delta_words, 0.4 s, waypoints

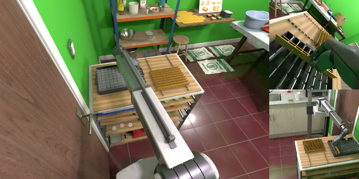R -2 709 799, 3 100 -2, 97 -3 23, 0, tips 14 41 122, 24 53 121, 6 53 123, -8 28 64, -17 31 56. Base. Head -10 50. Camera 1673, 0 77 64, 100 0 0

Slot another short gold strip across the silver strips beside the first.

R down 6 near 1 tipaway 2 open 1t502514494i498496499m499491495r500500499l501500500 B500500500
